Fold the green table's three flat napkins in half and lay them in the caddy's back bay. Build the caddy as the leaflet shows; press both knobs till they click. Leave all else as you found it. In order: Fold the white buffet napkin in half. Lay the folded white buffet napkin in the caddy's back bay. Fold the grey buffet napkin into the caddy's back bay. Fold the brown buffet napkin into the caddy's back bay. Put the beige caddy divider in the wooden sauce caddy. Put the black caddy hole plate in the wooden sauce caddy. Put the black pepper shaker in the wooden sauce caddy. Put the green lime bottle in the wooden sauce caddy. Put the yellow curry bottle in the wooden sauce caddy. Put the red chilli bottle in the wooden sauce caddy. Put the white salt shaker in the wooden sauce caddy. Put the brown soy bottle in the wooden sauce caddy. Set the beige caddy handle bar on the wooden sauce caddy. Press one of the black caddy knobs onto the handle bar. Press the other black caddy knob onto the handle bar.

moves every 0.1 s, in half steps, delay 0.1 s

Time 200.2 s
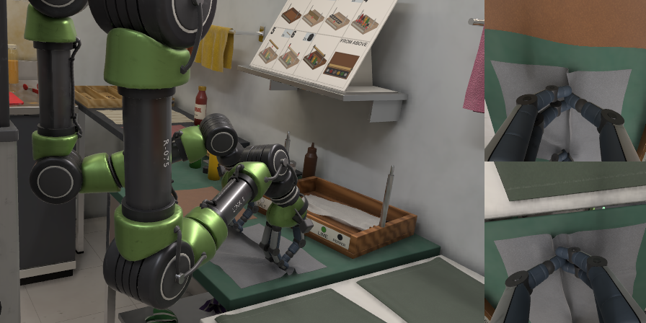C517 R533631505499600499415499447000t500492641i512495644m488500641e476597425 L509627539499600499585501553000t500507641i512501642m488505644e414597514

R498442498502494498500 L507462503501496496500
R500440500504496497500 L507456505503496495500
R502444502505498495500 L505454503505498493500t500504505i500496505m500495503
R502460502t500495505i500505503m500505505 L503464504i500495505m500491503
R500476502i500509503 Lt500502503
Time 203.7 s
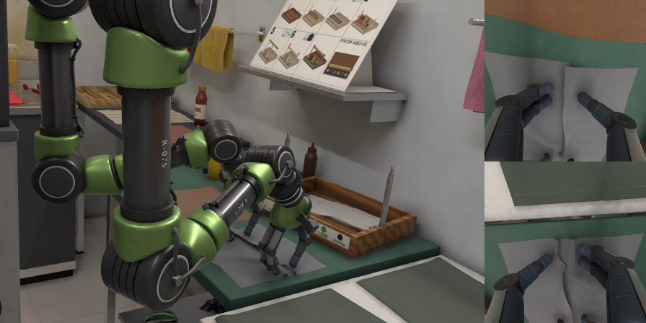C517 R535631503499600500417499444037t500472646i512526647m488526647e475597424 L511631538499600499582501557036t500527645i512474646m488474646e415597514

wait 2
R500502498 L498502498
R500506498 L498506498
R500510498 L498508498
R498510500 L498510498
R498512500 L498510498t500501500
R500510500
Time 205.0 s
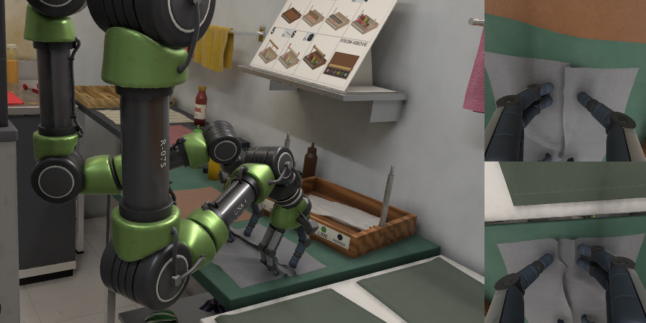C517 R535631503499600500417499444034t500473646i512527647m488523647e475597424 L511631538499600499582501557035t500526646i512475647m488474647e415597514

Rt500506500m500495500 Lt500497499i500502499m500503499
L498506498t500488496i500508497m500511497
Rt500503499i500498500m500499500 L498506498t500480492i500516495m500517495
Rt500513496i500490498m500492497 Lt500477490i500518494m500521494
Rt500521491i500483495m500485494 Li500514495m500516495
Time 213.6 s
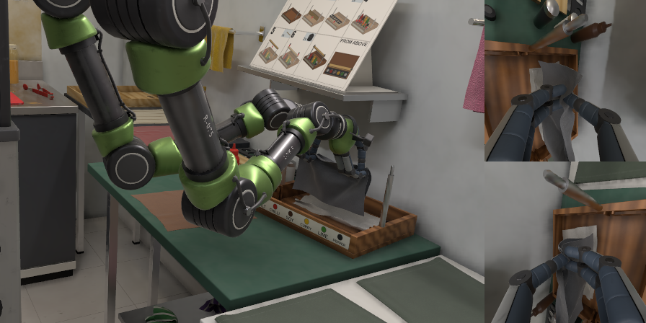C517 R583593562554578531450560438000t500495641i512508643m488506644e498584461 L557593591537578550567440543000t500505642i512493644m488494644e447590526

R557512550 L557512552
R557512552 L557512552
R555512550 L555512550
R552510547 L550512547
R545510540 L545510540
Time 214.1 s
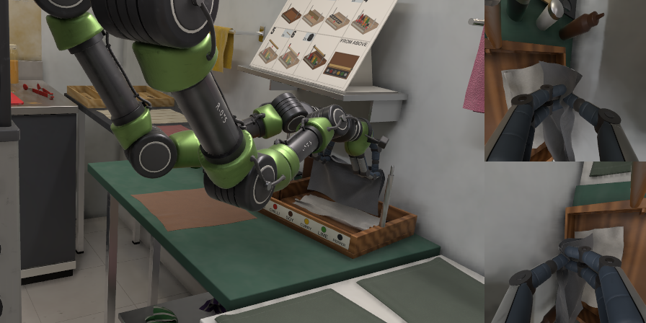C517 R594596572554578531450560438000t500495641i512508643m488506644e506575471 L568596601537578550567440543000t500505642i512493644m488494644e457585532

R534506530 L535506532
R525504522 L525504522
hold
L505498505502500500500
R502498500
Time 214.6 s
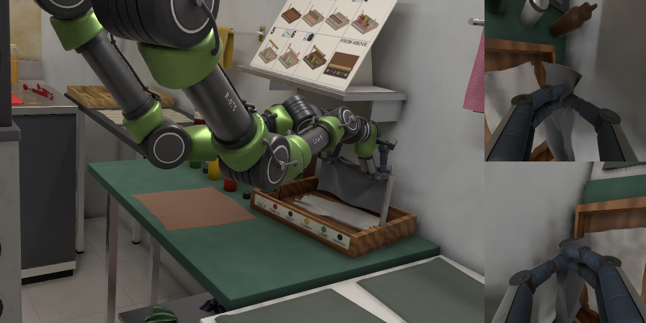C517 R600598577554578532450560438000t500495641i512508643m488506644e512567477 L574598606537578550567440543000t500505642i512493644m488494644e463580536

hold
L500498498
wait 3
R497496496
L499496496
hold
hold
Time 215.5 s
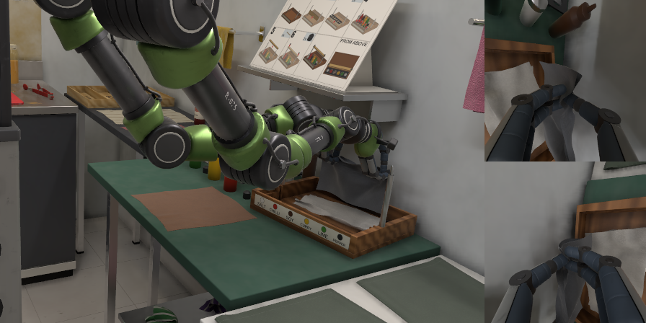C517 R601598577554578532450560438000t500495641i512508643m488506644e512567477 L574598606537578551567440543000t500505642i512493644m488494644e464580536

hold
R504502499 L500502500
R507506503 L502506500
R509514504 L502514500
R505522503500498500500 L499522496500502500500
R495526495 L492526491
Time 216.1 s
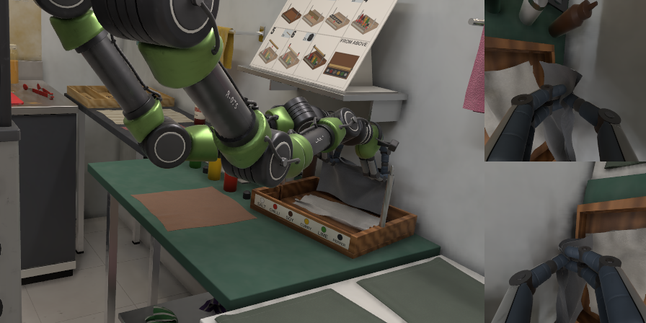C517 R602599578554578532450560438000t500495641i512508643m488506644e513566478 L575599606537578551567440543000t500505642i512493644m488494644e464580536

R485528487 L485528485
R477528478 L478528480
R475526476 L477526478500500498500
R475528474 L477528478
R475528476 L477530478
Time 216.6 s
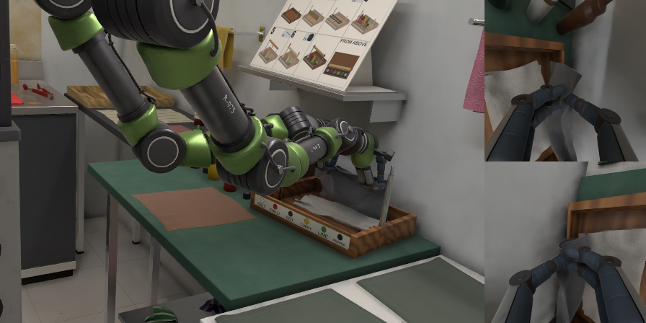C517 R599604576554578532450560437000t500495641i512508643m488506644e511569476 L572604604538578550568440542000t500505642i512493644m488494644e461582534

R475530476 L477528478
R475530476 L475530478
R475528476 L475528478
R475528474 L475530478
R475526474 L477526478
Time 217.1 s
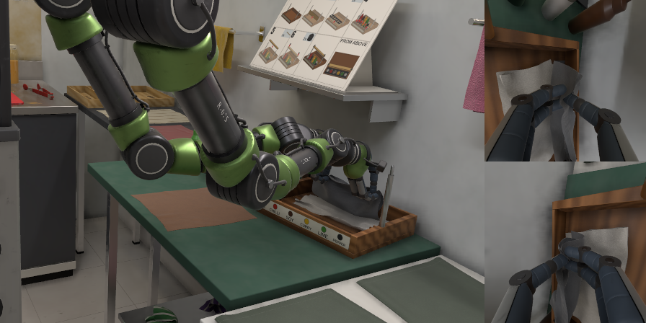C517 R594611572554578532450560437000t500495641i512508643m488506644e507574471 L568611600538578550567440543000t500505642i512493644m488494644e455586531

R475528474 L475528478
R475526474 L477528478
R475528474 L475528478
R475528476 L477528478
R477530478 L480528480
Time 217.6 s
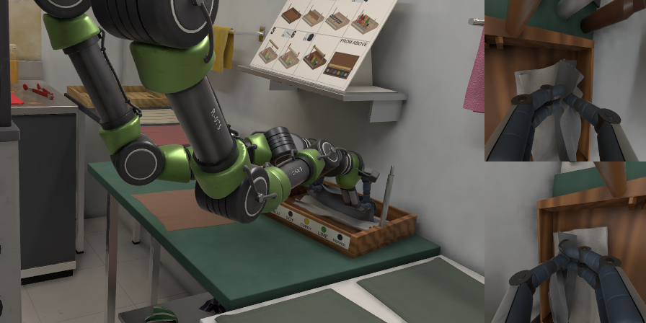C517 R590616567554578532450560437000t500495641i512508643m488506644e503579466 L563616596538578550567440543000t500505642i512493644m488494644e450588528

R480530482 L482530483
R485528485 L485528487
R488522490 L490524490
R492518491 L493518493
hold
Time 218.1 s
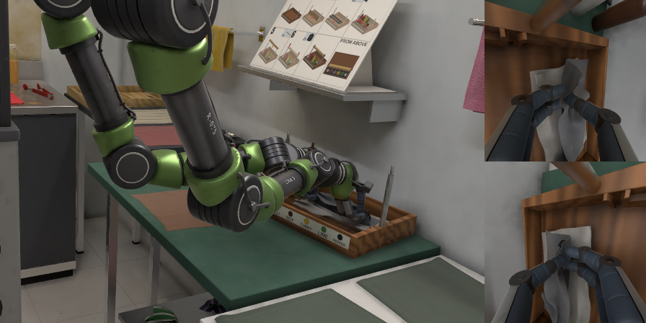C517 R586622564554578532450560437000t500495641i512508643m488506644e501582463 L561622593538578550567440543000t500505642i512493644m488494644e447590527

hold
hold
R498498498
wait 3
R495498495 L495498495
R492498491502502500500 L490498492
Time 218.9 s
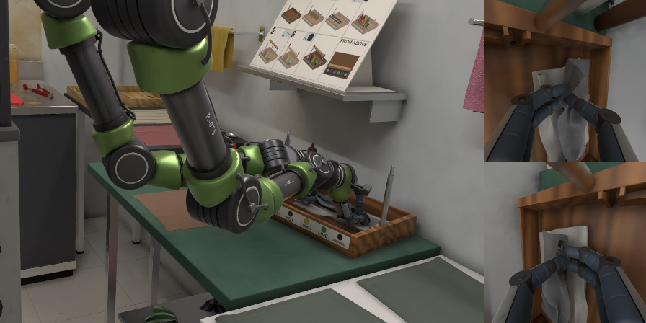C517 R586623564554578532450560437000t500495641i512508643m488506644e500582462 L560623593538578550567440543000t500505642i512493644m488494644e446590526

R487500484 L483500487
R484502481 L479502486
R484504479 L476504484
R486506482 L479506486500500502500
R489506486 L484506489
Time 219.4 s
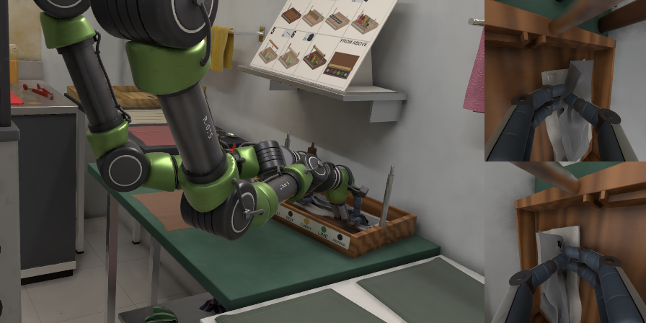C517 R584624561554578532450561438000t500495641i512508643m488506644e498584460 L557624591538578550567440543000t500505642i512493644m488494644e444592525

R492506489 L488506492
hold
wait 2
L498498498
hold
hold
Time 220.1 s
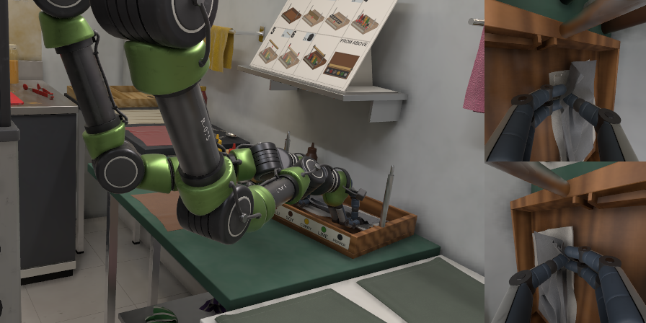C517 R582625560554578532450561438000t500495641i512508643m488506644e497586458 L555625590537578550568440543000t500505642i512493644m488494644e442592524

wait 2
R502496498 L500496500500500498500
R502494498498500500500t500512494i500492497m500488495 Lt500488494i500510496m500508496
Rt500507497i500495499m500492497 L500494500t500498499i500502499m500501499
R502492500t500496501i500503501m500503500 L500492500t500509503i500493502m500492502
Rt500488504i500508503m500510502 L500492500t500513503i500490502m500489502
R502492500t500488504i500508503m500511502 L500492500t500512503m500490502
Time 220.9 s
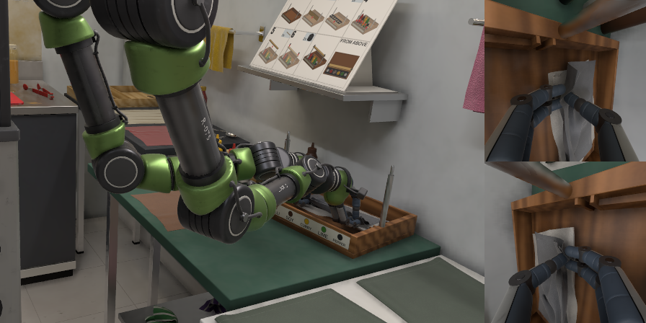C517 R583624560554578532450560438000t500493642i512509644m488507645e497585458 L556624590538578550567440543002t500509643i512490645m488490645e441592524

R500492500t500487503i500510502m500512502 L500492500t500509501i500492501m500492501
R500492500t500494501i500505501m500506501 L500492500
R500492500t500494500i500507500m500507500 L500492502t500505500i500494500m500494500
R500492500m500504500 L500492502m500496500
Ri500503500
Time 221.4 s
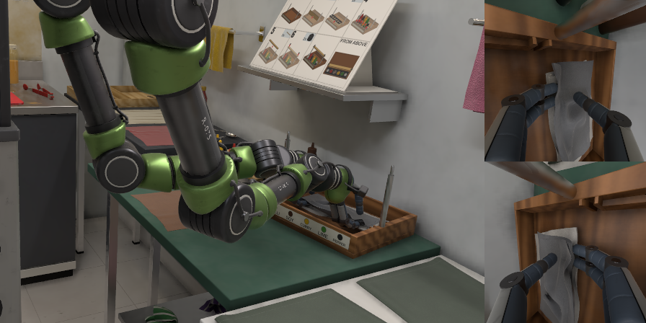C517 R583623560554578531450560438025t500478646i512520647m488520647e497585459 L556623591538578550567440543026t500522645i512479647m488479646e442592524

hold
hold
R495498493t500499500i500501500m500501500 L494498491t500501500m500499500
R487496486t500498500i500502500m500503500 L487496486t500502500i500498500m500498500
R477496478 L477496476t500502500
R468492472t500497500i500503500m500503500 L470492471t500503500i500497500m500497500
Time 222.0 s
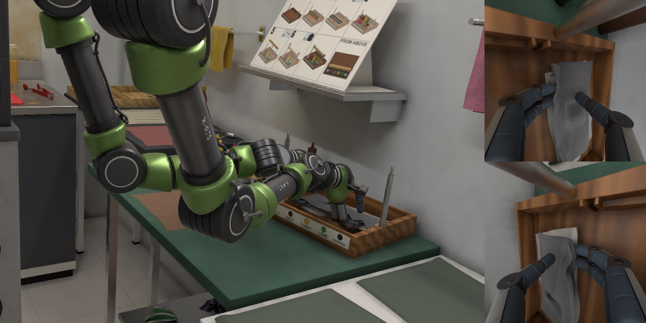C517 R583622560554578531450560438030t500476646i512523647m488523647e497585458 L556622590538578550567440543030t500524645i512477647m488477646e441592524

R464484471 L467486466
R464478471t500498500i500502500m500502500 L469478465t500502500i500498500m500498500
R466470474 L471470469
R471466475 L474466471
R471464475500500502500 L474462473498498502500
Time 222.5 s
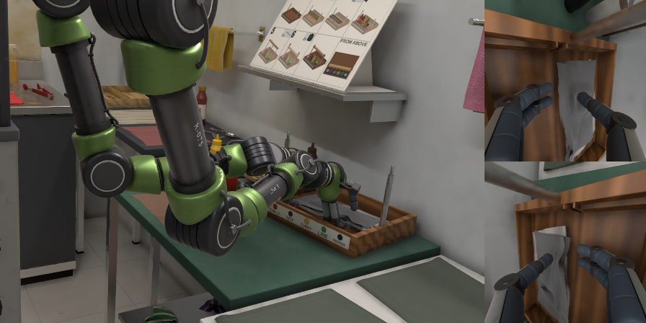C517 R577620555554578532450560438036t500473646i512526647m488526647e493589452 L550620585538578550567440543036t500527645i512474647m488474647e435594521

R471462475499500504500 L472462473495498503500
R471462475498502511500 L472462473491496504500
R471462475497504515500 L472462473485494505500
R475466476495506517500 L475466476483494505500
R477470478495506517500 L478470480483494505500
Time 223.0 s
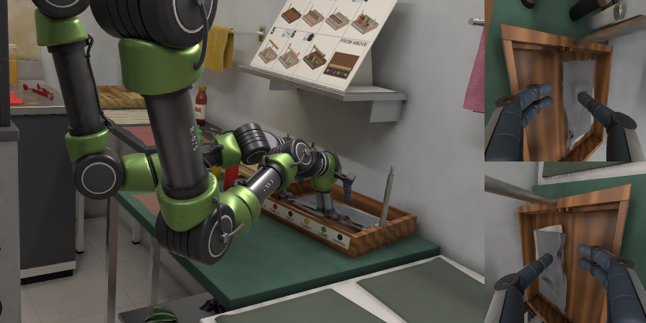C517 R571613550551580531447558438037t500473646i512526647m488527647e490591449 L545613580536580547567443546037t500527645i512474647m488474647e432595519

R484478483495506515500 L483476485485496505500
R487482486496504513500 L485482489489496504500
L491488494493498504500
hold
hold
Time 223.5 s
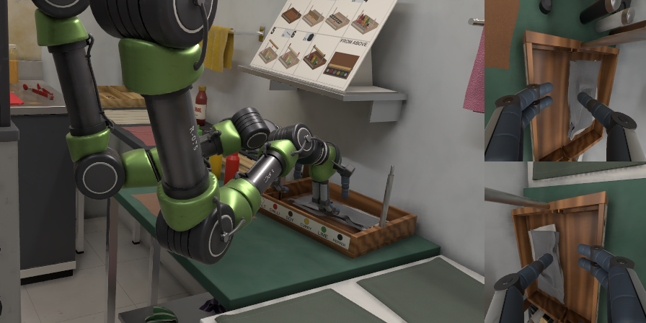C517 R568609547544585527440551438037t500473646i512526647m488527647e490591449 L542609577532585541568449553037t500527645i512474647m488474647e433595520

hold
L500498498
hold
R497498496t500499500i500501500m500501500 L499498496t500501500i500499500m500499500
R489498486499502504500 L491498487496502503500
R480498471498506511500t500497500i500503500m500503500 L485498474491504506500t500503500i500497500m500497500
R466498450496510519500 L473500456484506509500
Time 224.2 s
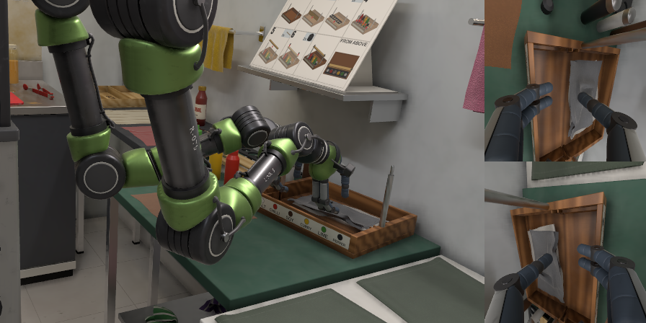C517 R568609547543586527439550438038t500472646i512527647m488527647e490591449 L541608577531586540568450554038t500528645i512473647m488473647e433595520

R452500432493512524500t500497500i500504500m500503500 L462500442478508513500t500504500i500496500m500496500
R442502422491514528500t500497500 L454502432474510515500
R437504419490514531500t500497500i500503500m500503500 L449504429473512516500t500503500i500497500m500497500
R433506420489514529500t500497500i500503500 L445504429473512516500
R431506420489512529500t500497500i500503500m500504500 L442508432474510515500t500503500i500497500m500497500
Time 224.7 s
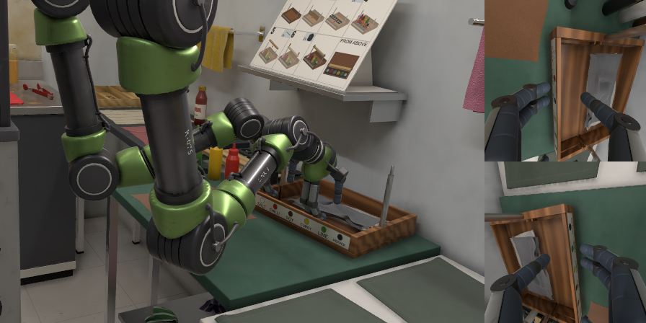C517 R559609535532593520428538442046t500468646i512531647m488531647e487593443 L534609566526593526574463556047t500532645i512469647m488469647e430595518

R428510423487512527500 L438510435477510517500
R426514425487510527500t500497500i500503500m500503500 L437514437479508516500t500503500i500497500m500497500
R425520429487510525500 L433520438479508518500
R423526432486508523500t500497500i500503500m500503500 L433526440482508520500t500503500i500497500m500497500
R424532434486508521500 L431532442484508522500
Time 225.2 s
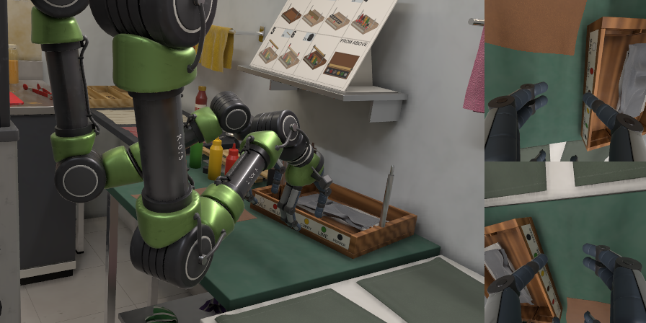C517 R545611520516598512419520446054t500464646i512535647m488535647e482595436 L523612554517598510581480555053t500536645i512465647m488466647e423596516

R424536438486506521500t500498500i500502500 L432536444486508521500t500502500i500498500m500498500
R431536442485506519500 L435536450490506520500
R439534451487504517500 L442534456491504518500m500499500
R452526463490504512500 L455526466495504515500
R464520474494502509500 L467520476496502511500
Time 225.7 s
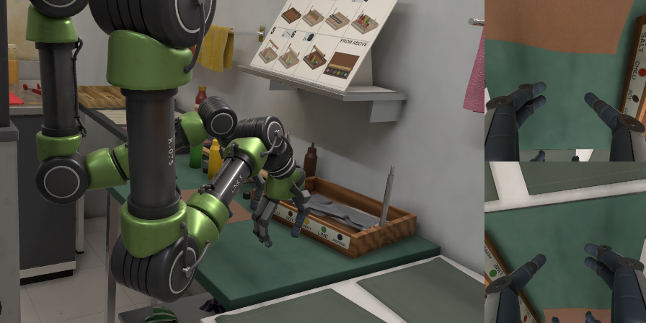C517 R531618509503600503415504448058t500462646i512537647m488537647e477596428 L510618543504600501585496553058t500538645i512463647m488463647e415597514

R478512484 L479512486497502507500
R488506492
hold
hold
hold
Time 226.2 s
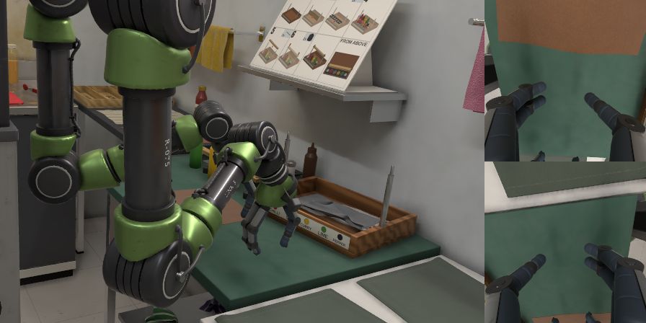C517 R526621505499600500414499449058t500462646i512537647m488537647e475597425 L505621540499600499586501552058t500538645i512463647m488463647e413597513

hold
hold
hold
R500500500
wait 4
B500506500
B500518500
B500532500
R493498507498500498500 B500543500
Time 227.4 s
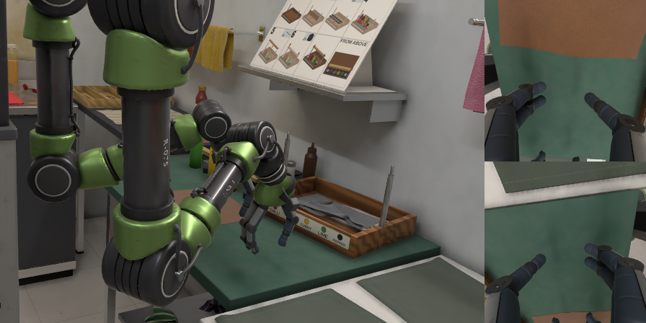C517 R525621508499600501414499449058t500462646i512537647m488537647e474597427 L504621543499600500586501552058t500538645i512463647m488463647e411597516

R491498508 B500553500
B501561500
B501566500
B500567500
B500566500
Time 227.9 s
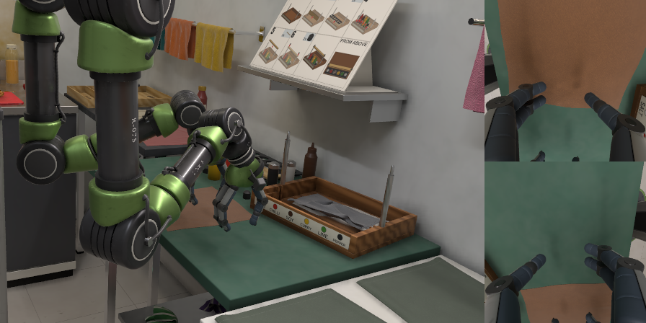C517 R509621534499600499414499449058t500462646i512537647m488537647e460597451 L488621569499600499586501552058t500538645i512463647m488463647e397597539

B500562499
B500556499
B500548500
B501537500
B500524500
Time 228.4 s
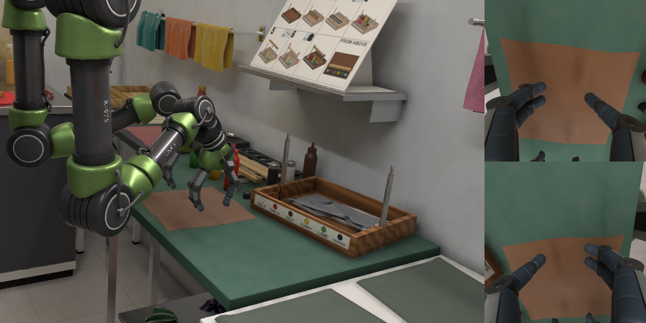C517 R493621559499600499414499449058t500462646i512537647m488537647e443597476 L472621594499600499586501552058t500538645i512463647m488463647e381597565

B500511500
hold
hold
hold
hold
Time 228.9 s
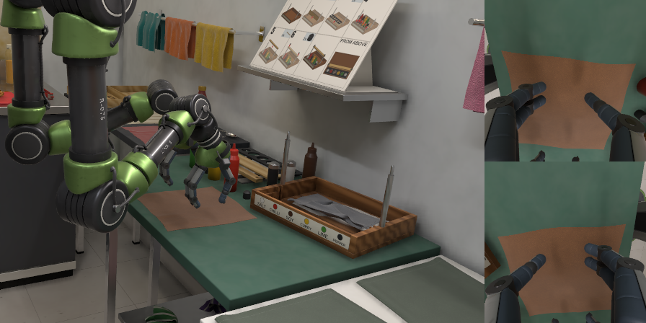C517 R491621562499600499414499449058t500462646i512537647m488537647e440597482 L470621597499600500586501551058t500538645i512463647m488463647e378597570

hold
hold
hold
hold
R498504498 L498504498
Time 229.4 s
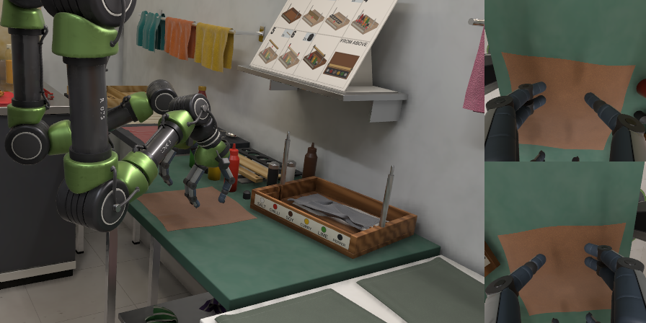C517 R491621562499600499414499449058t500462646i512537647m488537647e440597482 L470621597499600499586501552058t500538645i512463647m488463647e377597570

R498510500 L496510501
R496520501 L495520505
R496528501 L495526505
R496532501 L497532505
R496534501 L496534503
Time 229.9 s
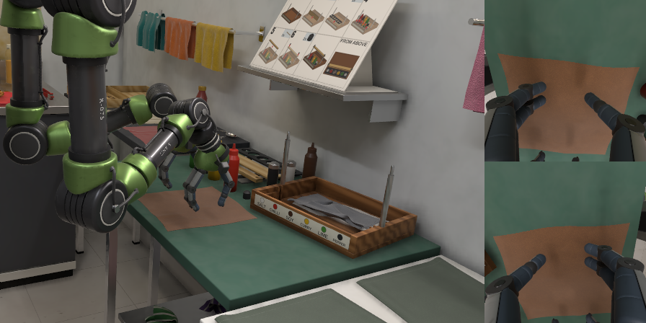C517 R491624562499600499414499449058t500462646i512537647m488537647e440597481 L470624598499600499586501551058t500538645i512463647m488463647e376597570

R498532500 L498532500
R498530498 L498528500
R498522498 L498522498
R498516498 L498516498
hold
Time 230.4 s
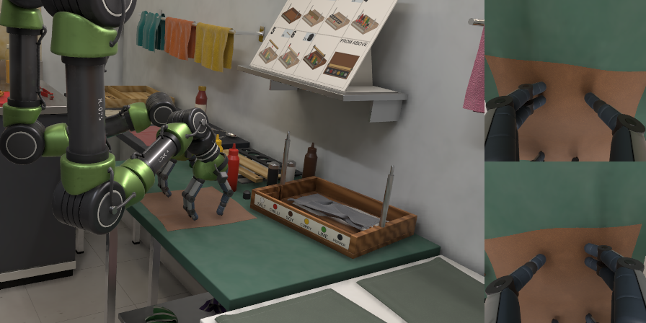C517 R491630563499600499414499449058t500462646i512537647m488537647e439597479 L470630598499600499586501552058t500538645i512463647m488463647e374597569

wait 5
L498500500
hold
hold
hold
hold
R500502500 L500502498
R500506500 L500506498
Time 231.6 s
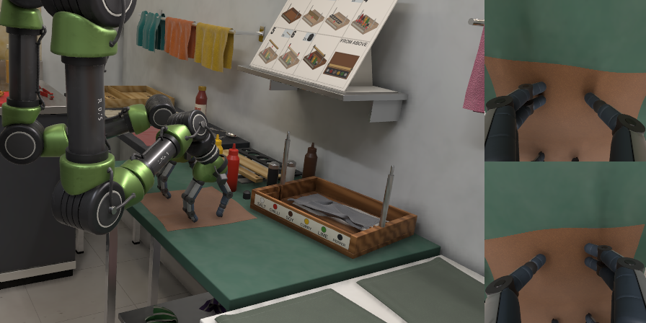C517 R490631563499600499414499449058t500462646i512537647m488537647e439597479 L469631598499600499586501552058t500538645i512463647m488463647e374597569

R500510498 L500508498
R498510498 L498510498
L498512498
L498510500i500499500
Rm500501500 L500508500
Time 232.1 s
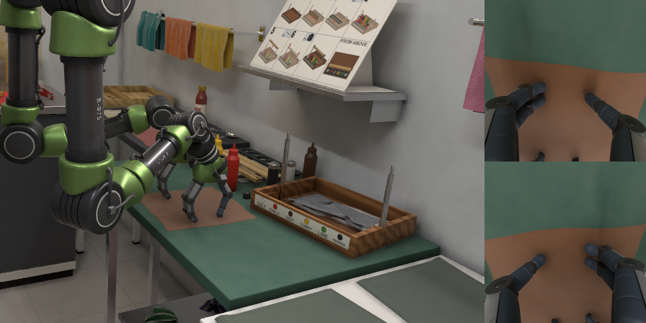C517 R490631563499600500414499449058t500461646i512537647m488537647e439597479 L469631598499600500586501551058t500538645i512463646m488463646e374597569

R500508498t500504500i500496500m500496500 Lt500496500i500504500m500504500
Rt500505500i500495500m500495500 Lt500495500m500505500
R500506498 L498506498
Rt500505500 Li500505500
Rt500505500i500495500m500495500 Lt500495500
Rt500505500i500495500m500495500 Li500505500m500505500
R498508498t500505500i500495500m500499500 Li500503500m500503500
Rt500505500i500495500 Lt500486497i500511498m500511498
R498506498t500505500i500495500m500501500 Lt500476493i500518496m500518496
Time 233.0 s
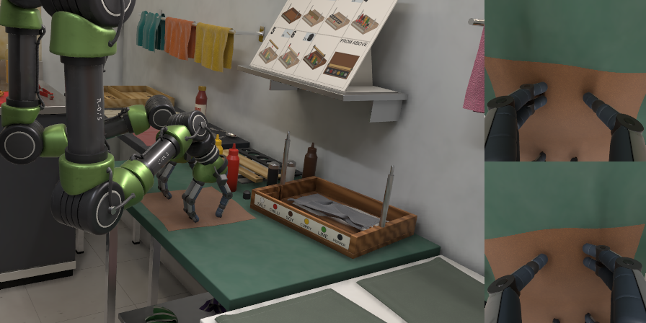C517 R491631563499600500414499449053t500465646i512534647m488535647e439597479 L469631598499600500586501551053t500535645i512465646m488465646e374597569

Rt500505500 Lt500475492i500520495m500521495
Rt500505500 Lt500483495i500517497m500518497
R498508498t500505500 L500502500t500514506i500492504m500493504
R500500498500500500500t500505498i500495499m500496499 Lm500488504
Rt500515496i500488498m500488498 L498500498t500518506i500485504m500486504
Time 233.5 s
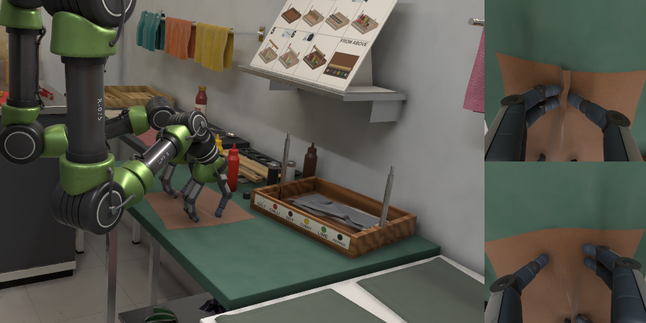C517 R491631563500600500414500449051t500467646i512534647m488535647e439597479 L470632598499600499586501551018t500517642i512483644m488483644e374597569

Rt500523492i500481495m500481496 Lt500512503i500487503m500488503
R500498500t500523492i500480495m500481496 Lt500511502i500489502m500490502
Rt500517494i500484496m500484496 Lt500510502i500490502
Rt500511498i500489498m500488498 Lt500509501m500492501
Rt500505501 Lt500508501
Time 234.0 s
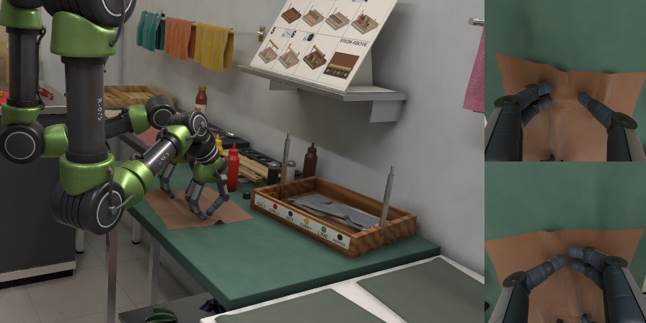C517 R491631563499600500414499449000t500495637i512511642m488512642e439597479 L470631598500600500586501551039t500528645i512472647m488472647e374597569

Rt500481509i500513505m500512505 Lt500507501i500493501
Rt500475508i500520505m500519505 Lm500496501
Rt500477505i500518504
Rt500486501 Lt500504501m500497501
Rt500491501 Li500495501
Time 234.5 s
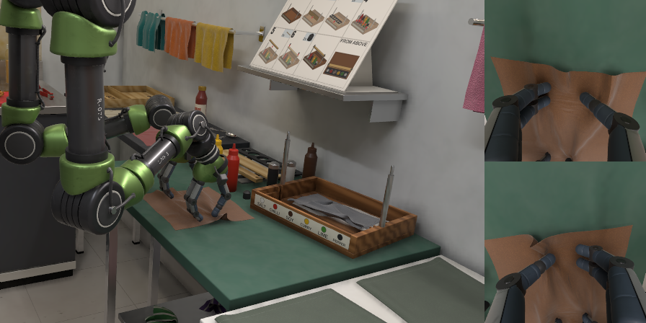C517 R491631563500600500414499449030t500476645i512524646m488524646e439597479 L470631598500600500586501551044t500531645i512470647m488470647e374597569

Lt500503501i500496501m500498501
Rm500501500
Li500497501
Lt500502501m500499500
Rt500497500i500502500m500502500 Lt500504501i500495500m500497500
R500504500 L498506498
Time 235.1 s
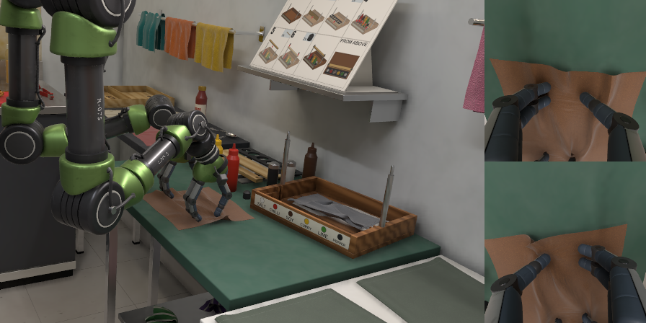C517 R491631563500600500414499449042t500469646i512527646m488528646e439597479 L470631598500600500586500551043t500531646i512470647m488470647e374597569

R498504498m500502500 L495504497m500497500
R493504497i500501500 L493504497i500497500
R489504494t500499501 L491504496i500501500
R486504491 L491504494t500501500i500501500m500501500
R484504489t500502500i500498500m500498500 L488504492t500494498i500504499m500504499
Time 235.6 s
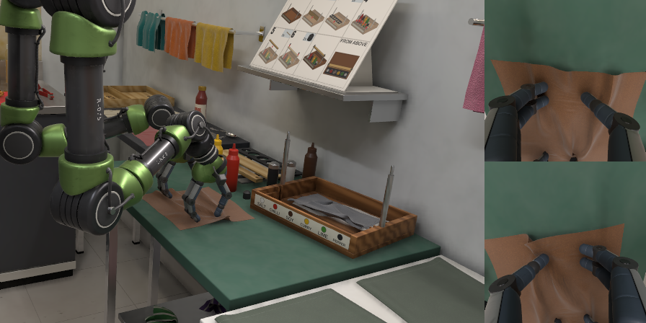C517 R490631562500600500414500449046t500466646i512529646m488529646e439597479 L469631598500600500586500551049t500533646i512466647m488468647e373597569

R481506487t500507498i500496499m500496499 L486504493t500489498i500506499m500507499
R479506486t500511498i500494499m500494499 L484504491t500486497i500508499m500508499
R476504484t500509498 L484502489m500506499
R476504484t500506499 L486502491t500494499
R479504486t500503500 L488502492t500509502i500496501m500494501
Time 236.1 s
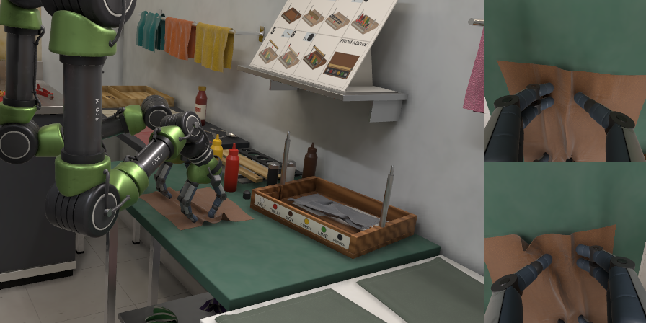C517 R487631561500600500414500449035t500472644i512524645m488524645e437597476 L467631597499600500586501552030t500522643i512474646m488476645e371596569

Ri500500501m500500501 L491502494i500493502m500492502
Rt500500501i500501501m500501501 Lt500510502i500492502m500491502
Lt500508501i500493501m500492501
R495504497 Lt500507501
Rt500501500 Lt500507501i500494501m500494501
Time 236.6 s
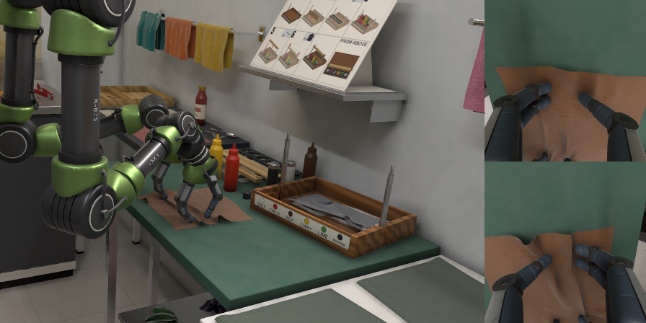C517 R485631559500600500414500449034t500472645i512523646m488523646e436597474 L466631596499600500586501552041t500529645i512472646m488471646e369596568

Li500494501
Lt500506501
R497502496t500501500m500502500 L498502498
R497498496i500502501m500502501 L498498498
R497490496 L498490498t500506502i500495501m500495501
R498482498t500499500i500504500m500504500 L500482498m500495501
R502474502t500496500i500508500m500507500 L500476498t500506501i500498500m500493501
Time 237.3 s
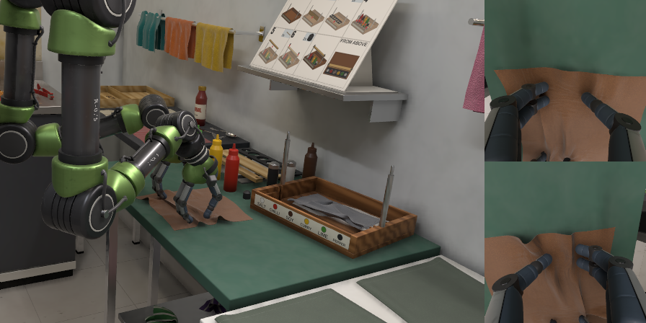C517 R485631559500600500414499449035t500472645i512524647m488524647e436597474 L465631596499600499586501552051t500535646i512466647m488468647e369596568

R507474505t500495500i500508500m500507500 L504472499t500499499i500501499m500499499
R512478508500498500500t500495500i500507500m500506500 L506478501m500501499
R518484511m500504500 L509482502500498500500
R521488512498496502500m500503500 L509490504
R521494512 L509494502
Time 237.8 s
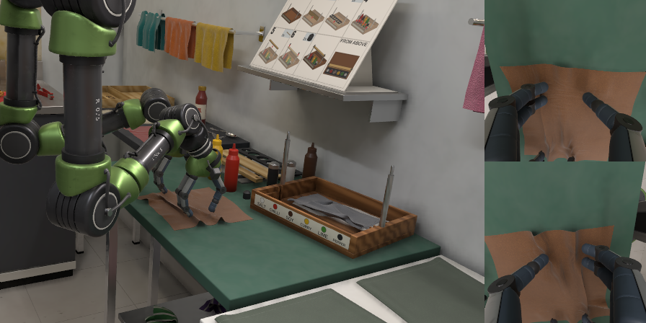C517 R487627560500600500414499448050t500466645i512533646m488533646e437597476 L467627596499600499586501552052t500535646i512466647m488466647e372597569

R516496511 L507496503500498500500
R512498510 L506496501
R507498507
hold
L500500500
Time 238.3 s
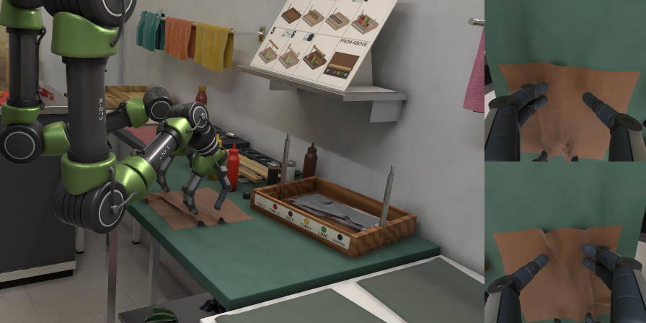C517 R490626563498600499415498447051t500465645i512534646m488534646e439597480 L468626597499600499585501553052t500535646i512466647m488466647e374597569

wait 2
R500502498 L498504498
R500506498 L498508498
R500512498500498500500 L498514498
R500518500 L498518498
R500520500502498498500 L498518498
